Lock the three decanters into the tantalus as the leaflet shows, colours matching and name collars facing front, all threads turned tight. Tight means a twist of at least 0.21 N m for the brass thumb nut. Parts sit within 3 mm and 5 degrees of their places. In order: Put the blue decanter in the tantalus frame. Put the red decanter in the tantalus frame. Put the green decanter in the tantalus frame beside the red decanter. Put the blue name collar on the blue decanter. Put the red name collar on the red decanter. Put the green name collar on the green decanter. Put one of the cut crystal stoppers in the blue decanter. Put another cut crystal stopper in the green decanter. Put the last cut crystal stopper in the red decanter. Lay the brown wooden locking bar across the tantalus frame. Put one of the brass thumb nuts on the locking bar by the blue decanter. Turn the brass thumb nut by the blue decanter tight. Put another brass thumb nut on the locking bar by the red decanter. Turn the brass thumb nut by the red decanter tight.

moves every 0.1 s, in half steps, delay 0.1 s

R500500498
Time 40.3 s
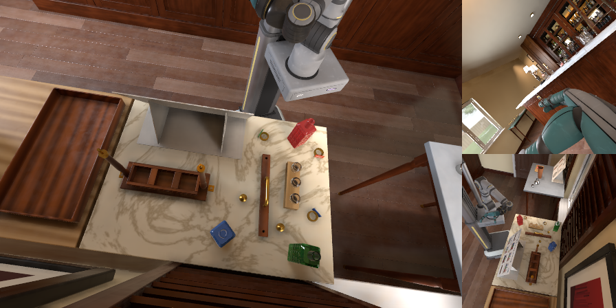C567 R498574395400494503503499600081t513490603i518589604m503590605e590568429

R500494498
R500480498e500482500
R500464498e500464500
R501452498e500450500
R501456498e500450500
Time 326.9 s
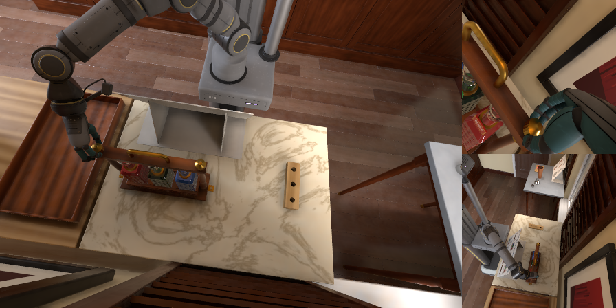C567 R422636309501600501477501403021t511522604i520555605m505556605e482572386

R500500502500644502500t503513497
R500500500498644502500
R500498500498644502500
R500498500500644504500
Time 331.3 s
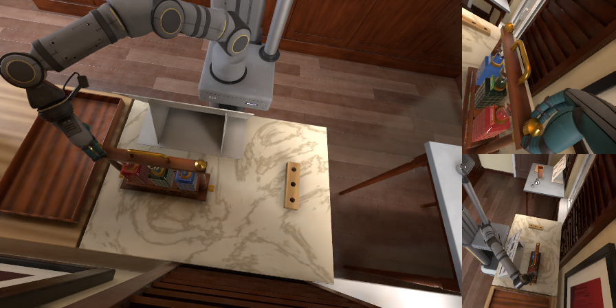C567 R422636309500600500554500416025t513519604i520557605m505558605e465590380

R500498498500508500500i500494500m500495500
R500498498500508500500t500501500i499500500m500501500
R500500500500510500500t501508498i499499499m500499499
R500500502500530500500t501513497i499497498m500497498
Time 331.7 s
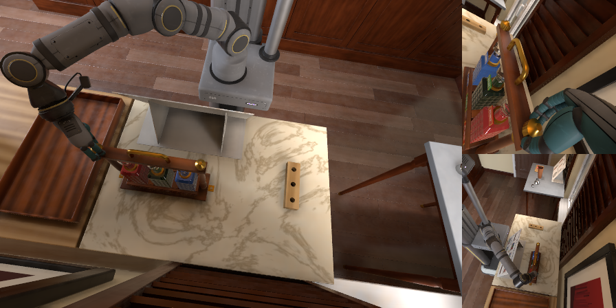C567 R422636309500600500550500413023t513520604i520555605m505556605e465589381

R500498500500556500500t501508498i499498499m500497499
R500498498500590500500t501508499i499497499m500497499e572414530
R500498500500616500500i499496499
R500498500500634502500t501510498m500496499
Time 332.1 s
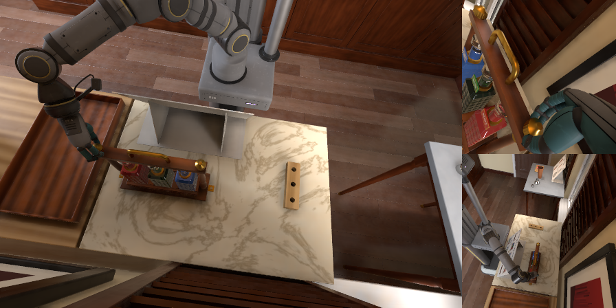C567 R422636309501600500514500401022t513520604i520555605m506555605e474578385

R500500502500642502500t501512497
R500500502500644502500t501513497i499495499m499495498
R500500502500644502500t502512497
R500500500498644502500i499493499m500493498
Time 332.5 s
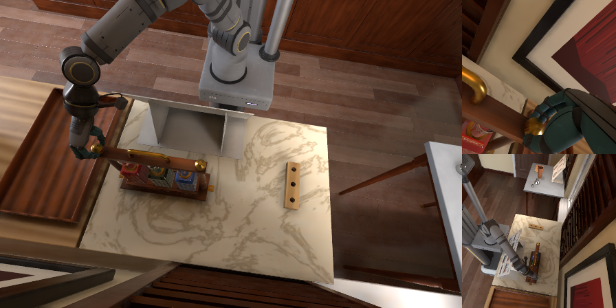C567 R422636309502600501435502424021t513523604i520556605m505557605e489569384

R500498500498644502500t502510498i499492498m500493498
R500498500500644504500
R500496500502646504500
R500496500504646506500
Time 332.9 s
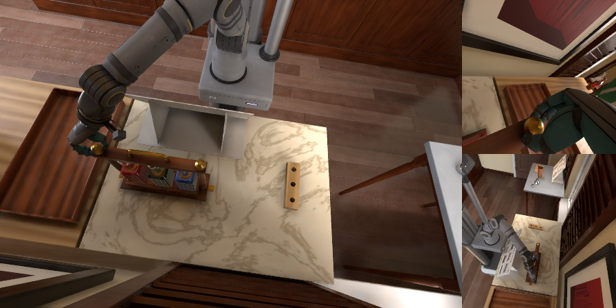C567 R422636309503600499400503491021t514522604i520556605m505556605e501574372

R502496500504644506500
R502498498504628504500
R502498500502606504500
R504500500502570502500
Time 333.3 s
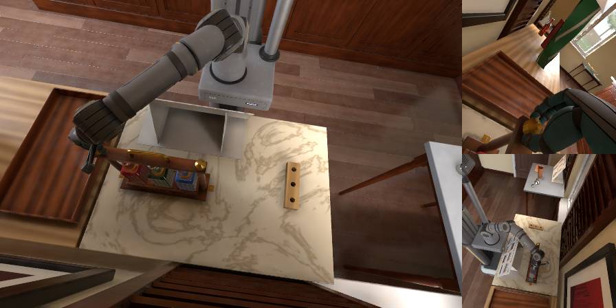C567 R422636309501600500414501550021t513522604i520555605m505556605e497591358

hold
R504500500500516500500
hold
hold
